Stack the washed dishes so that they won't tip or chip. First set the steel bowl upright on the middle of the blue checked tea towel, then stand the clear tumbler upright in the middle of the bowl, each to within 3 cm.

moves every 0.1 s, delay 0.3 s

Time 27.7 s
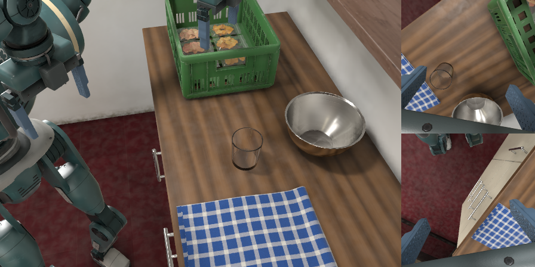C549 R439614363501600500557499582110e402573299 L512621433500600499556501583110e459576485

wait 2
L502501503499500500500
L506502508497501499500
L510504513495501498500e496509509
L513506517494501498500e495511511
L515509520493502497500e496517514
L517514522492504497500e496521515
L519518523491505496500e497526515
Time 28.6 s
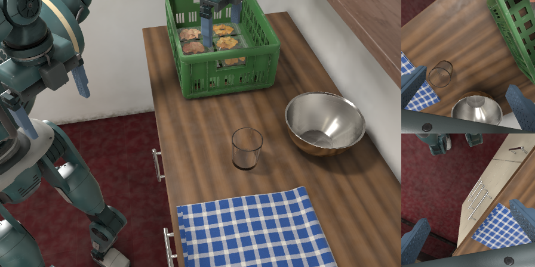C549 R439614363501600500557499582110e402573299 L516623438502600492558505582110e458580489

L521523522491506496500e499531514
L521528518491508495500e502534511
L522533512491510495500e504537508
L523536506492511494500e509538503
L523539498493513493500e511535499
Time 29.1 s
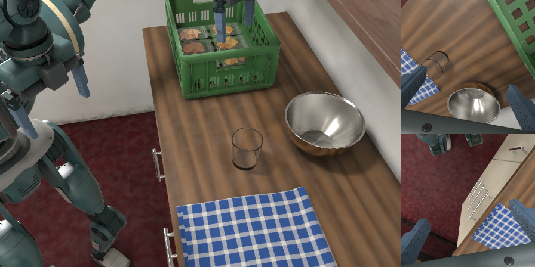C549 R439614363501600500557499582110e402573299 L525632448506597476566514574110e457596497

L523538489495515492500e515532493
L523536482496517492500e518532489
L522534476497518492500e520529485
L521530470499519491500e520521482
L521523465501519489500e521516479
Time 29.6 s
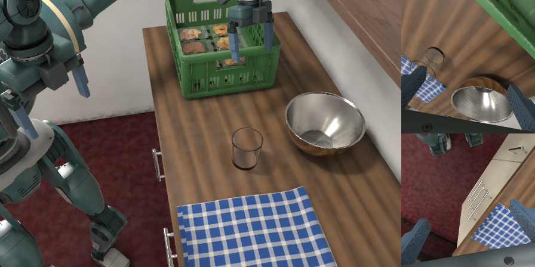C549 R439614363501600500557499582110e402573299 L538653446510591460584514552110e464616494

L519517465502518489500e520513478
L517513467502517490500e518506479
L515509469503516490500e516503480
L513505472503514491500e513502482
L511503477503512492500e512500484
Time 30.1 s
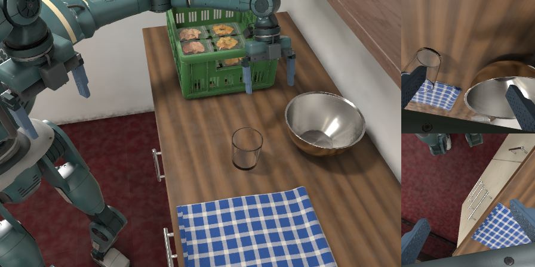C549 R439614363501600500557499582110e402573299 L549666428511589456598497518110e476624483

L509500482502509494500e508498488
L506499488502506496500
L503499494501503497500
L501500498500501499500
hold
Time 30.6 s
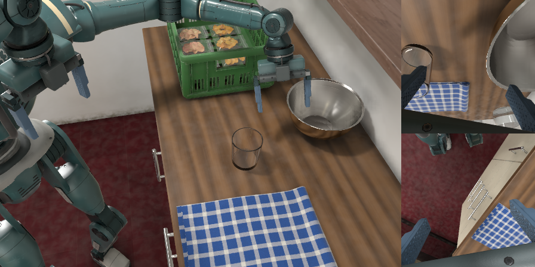C549 R439614363501600500557499582110e402573299 L556667414514589458598482495110e482624474

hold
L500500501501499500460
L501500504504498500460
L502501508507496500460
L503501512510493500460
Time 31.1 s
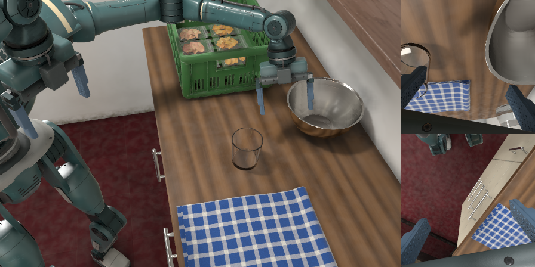C549 R439614363501600500557499582110e402573299 L556667414515590458598480493110e482625474

L504501514513492501460
L505501515513492501465
L504502515513492501500
L504501514513492500500
L503500513512493500500
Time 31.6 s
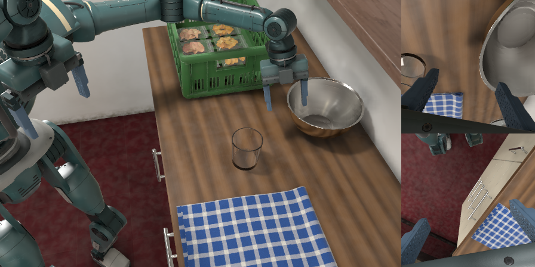C549 R439614363501600500557499582110e402573299 L558667419518595476598481500070e483623471

L502500510510495501500
L502500508507496500500
L502500505504497500500
hold
hold
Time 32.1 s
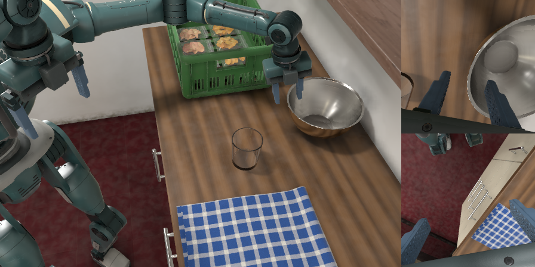C549 R439614363501600500557499582110e402573299 L560668426520598500598480509048e486622467

L503513498500501500497
L507526496
L508530497
L506527499500500500460
L503518501500500499460
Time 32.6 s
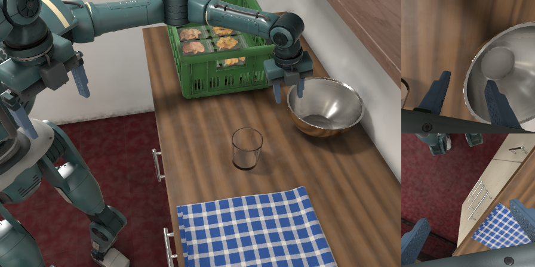C549 R439614363501600500557499582110e402573299 L562673426520598502598480510045e487624465

L502510501500500499463
L501504501
hold
hold
hold
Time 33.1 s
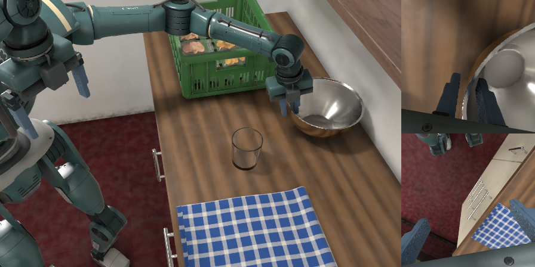C549 R439614363501600500557499582110e402573299 L564682426520598502597480510014e487627463

L499489499
L498478496500502500500
L493470488500506500500e499488504
L486467478499510500500e500488504
L480471468500513499500e500490503
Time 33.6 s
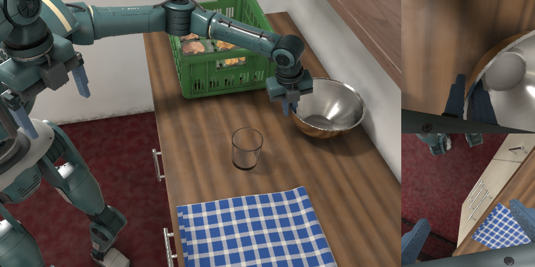C549 R439614363501600500557499582110e402573299 L563679426519598502598480509010e487626463

L475476462500513499500
L472482459500513500500
L471486457499514500500
L471490456499514500500
L471492456500513500500
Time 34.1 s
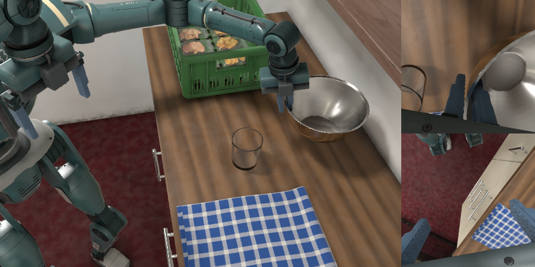C549 R439614363501600500557499582110e402573299 L553664411520598498597480489010e488621463

L470493456500513500500
L470494457499514500500
L470496456499514500500e506499479
L470499456500513500500e506498476
L470503456500513500500
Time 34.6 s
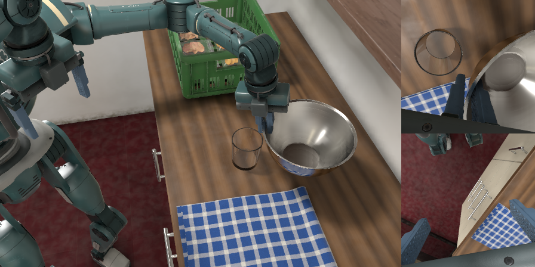C549 R439614363501600500557499582110e402573299 L536659387518598493591480463010e490622455

L471507458499513500500
L474515463499513500500
L479522471499512500500
L487525482499509499500
L495523493499506499500
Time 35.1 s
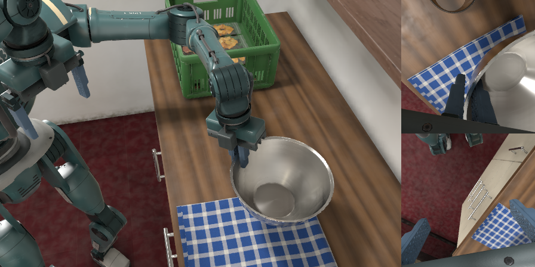C549 R439614363501600500557499582110e403573299 L518662362515598489577481439010e493624441

L499513498499504500500
L500504500500501500500
hold
hold
L500499500499500499500
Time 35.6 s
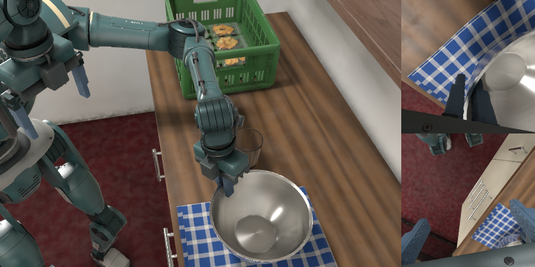C549 R439614363501600500557499582110e402573299 L514672357514598486570481431010e492628438

hold
L500504501
L500513502
L500519503
L500518502
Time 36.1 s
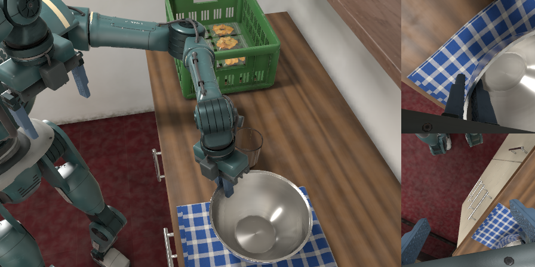C549 R439614363501600500557499582110e402573299 L514672357514598486570480432010e492628439

L500513501
L500509500
L500505500
hold
L500501500
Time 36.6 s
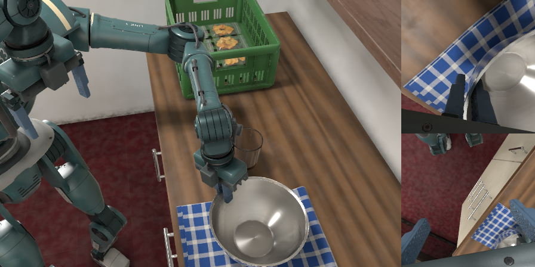C549 R439614363501600500557499582110e402573299 L514681358514598486570480432010e491632440

hold
hold
L500500500501500501535
hold
L500499500500500500500
hold
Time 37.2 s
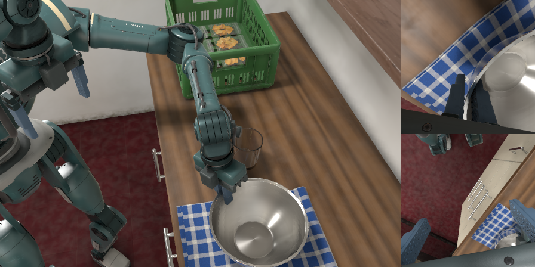C549 R439614363501600500557499582110e402573299 L514681358514598486570480432012e491632440

L500498500
L500496500e501496500
L499491501e502491501
L499484503500500500540e502490502
L499476508500499501540e501491507
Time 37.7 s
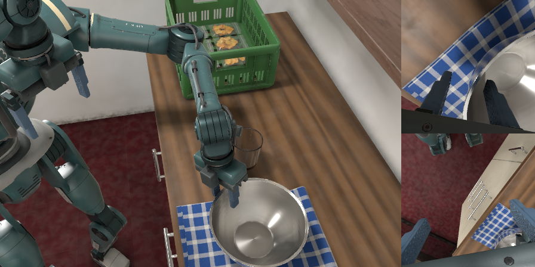C549 R439614363501600500557499582110e402573299 L514680358514598486570480432045e492631440

L501470515500497502540
L506471526499494505540
L512474535499492507540
L516482541499491507533
L519489542499491507500
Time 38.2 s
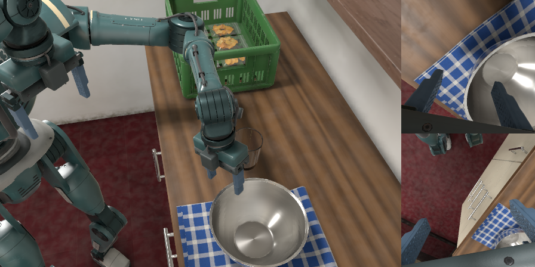C549 R439614363501600500557499582110e402573299 L515667365511598486574482435077e492626446

L520495544499491508500
L520499543499491507500
L519505541500491507500
L517509535500492506500
L511515523500494505500e496501509
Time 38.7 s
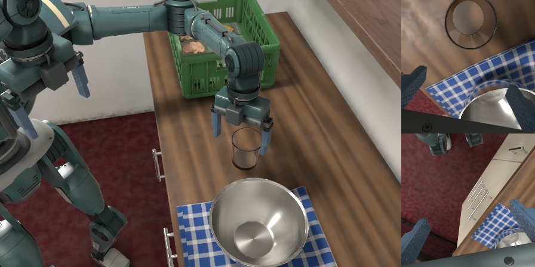C549 R439614363501600500557499582110e402573299 L525662388500599485586492449110e488623461

L505519511500495504500e498501504
L502513504
hold
hold
hold
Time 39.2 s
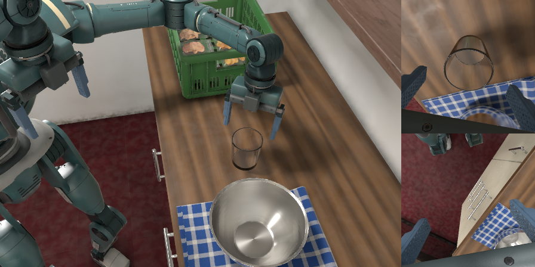C549 R439614363501600500557499582110e402573299 L531669399492598484591500459110e486624466

hold
L499514497
L499528494
L499532495
L499528497500500500461
L499520498
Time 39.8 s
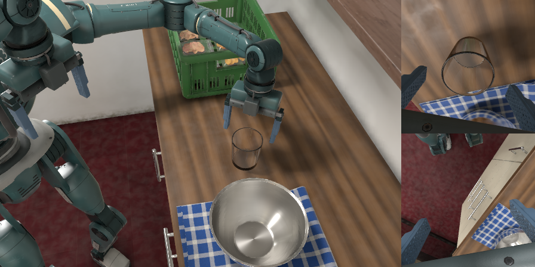C549 R439614363501600500557499582110e402573299 L530677397493599484591500459110e486626465

L499510499
L500504500
L500501500
hold
hold
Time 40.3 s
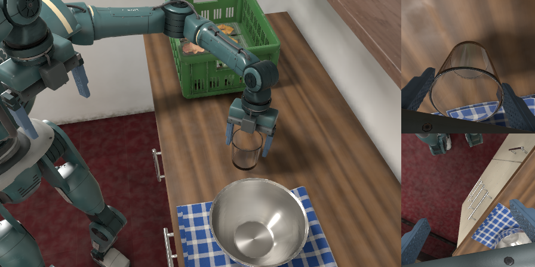C549 R439614363501600500557499582110e402573299 L530684397493599484591500459079e486629464

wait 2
L500491500
L500480499
L500468497500498500500
L500459495500497500500
L500455489499497500500
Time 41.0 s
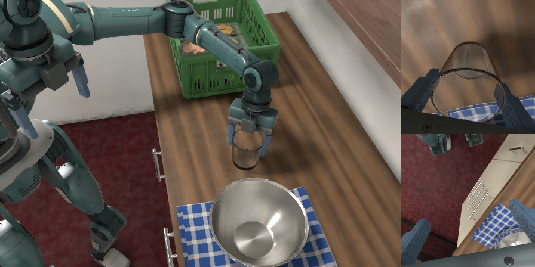C549 R439614363501600500557499582110e402573299 L530682397492599485591501459079e486628464

L501455482499497500500
L501460474500497500500e509485478
L501466466500497500500
L501475459500497500500
L501483454500497500500
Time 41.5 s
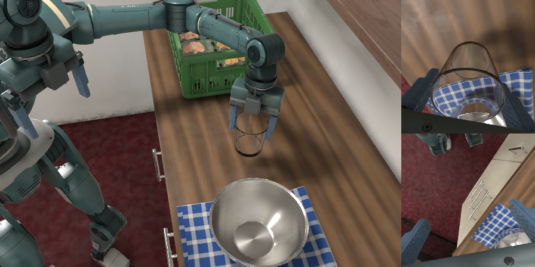C549 R439614363501600500557499582110e402573299 L530659390493598484593500464079e490621457

L501492453500497500500
L501498451500497499500
L501501451500497499500
L500502452499497500500
L500505455499497500500
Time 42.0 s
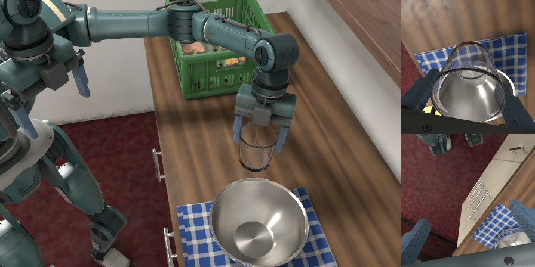C549 R439614363501600500557499582110e402573299 L530650367494599484595501469079e494617434

L501508461500497499500
L501512473
L500513484500499500500
L501509493
hold
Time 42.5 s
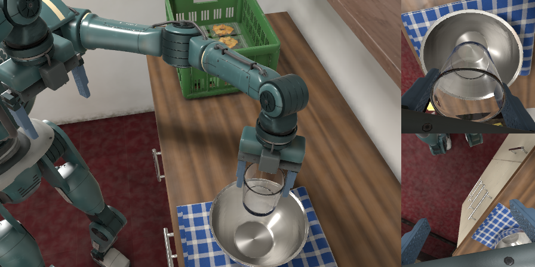C549 R439614363501600500557499582110e403573299 L530652342495599484597500474079e490616411

hold
hold
hold
L499514501
L499528501e501512507
L499535501
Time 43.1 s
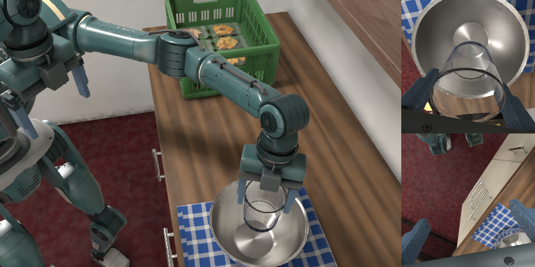C549 R439614363501600500557499582110e402573299 L530656339495599484597500475079e489617409

L500533500
L499531500
L499526501
L500521501500500499500
L500517500
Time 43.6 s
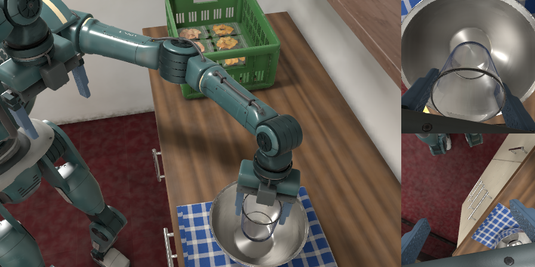C549 R439614363501600500557499582110e402573299 L530673339495599484597501475079e489625411

L499512500
L499507500
L500503500
hold
hold
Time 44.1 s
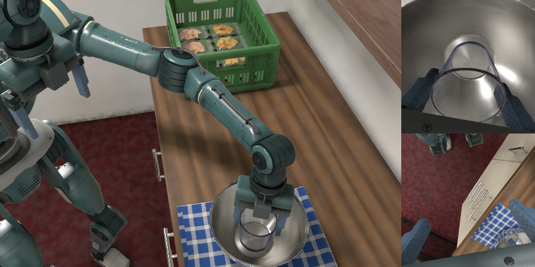C549 R439614363501600500557499582110e402573299 L530682339496599483597500475079e489629411

L500501500500500500526
hold
L500500500
hold
L501499500
L501496501
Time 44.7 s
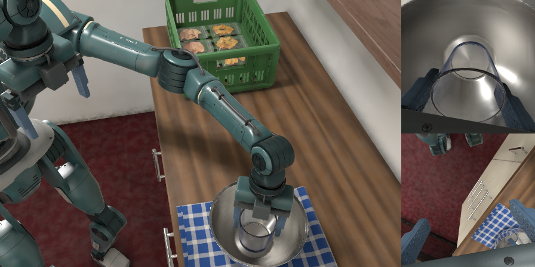C549 R439614363501600500557499582110e402573299 L530682339496599483597500475084e489629411

L500487501
L500477501
L501465502
L501456503
L501452503e503474500
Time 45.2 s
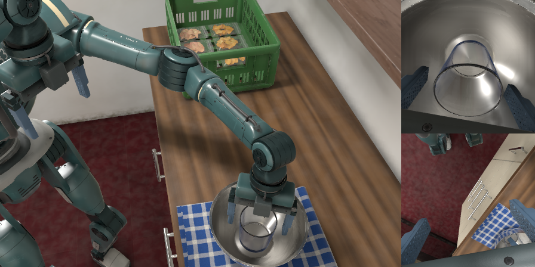C549 R439614363501600500557499582110e402573299 L530676340496599483597500475105e489627412

L501452503e501473500
L501459503
L501470502500500501500
L501484501
L500495500
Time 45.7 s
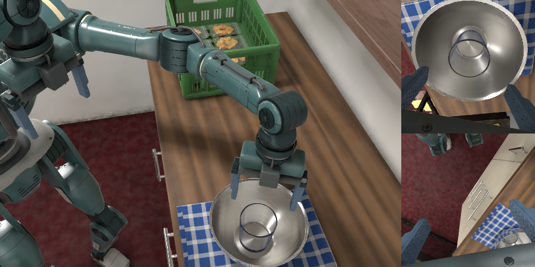C549 R439614363501600500557499582110e402573299 L531652342496599484597499475105e490615412

hold
hold
hold
hold
hold
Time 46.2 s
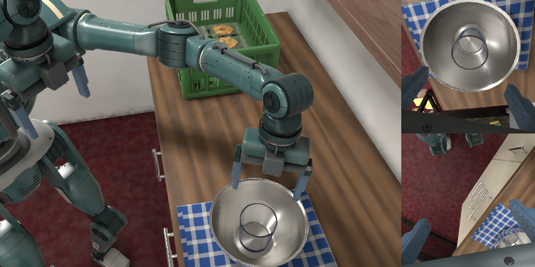C549 R439614363501600500557499582110e402573299 L531648342495599484597500475105e490612411

hold
hold
hold
hold
hold
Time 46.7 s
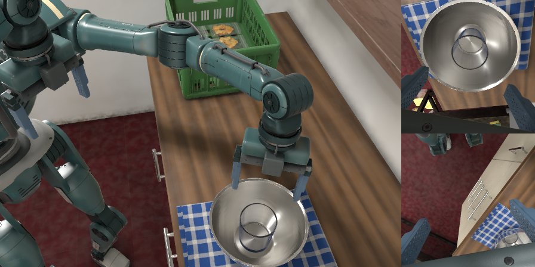C549 R439614363501600500557499582110e402573299 L531648342496599484597500475105e490612411

done
